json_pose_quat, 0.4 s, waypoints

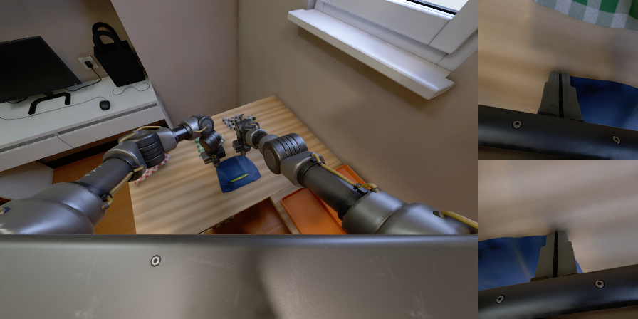R 622 -23 13, 0 0 -100, 46 -89 0, 2. L 552 127 13, 0 0 -100, 45 -89 0, 2. Base. Head 0 58. Camera 118 0 759, 53 0 -85, 0 -100 0
{"right": {"position": [0.622, -0.023, 0.013], "rotation": [0.000, -0.972, -0.234, -0.002], "gripper": 0.002}, "left": {"position": [0.552, 0.127, 0.013], "rotation": [0.000, -0.972, -0.234, 0.001], "gripper": 0.002}, "base": [0.000, 0.000, 0.000], "head": [0.000, 1.014]}

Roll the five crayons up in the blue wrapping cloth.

{"right": {"position": [0.622, -0.023, 0.011], "rotation": [-0.001, -0.972, -0.234, 0.001], "gripper": 0.004}, "left": {"position": [0.554, 0.127, 0.011]}, "base": [0.000, 0.000, -0.001]}
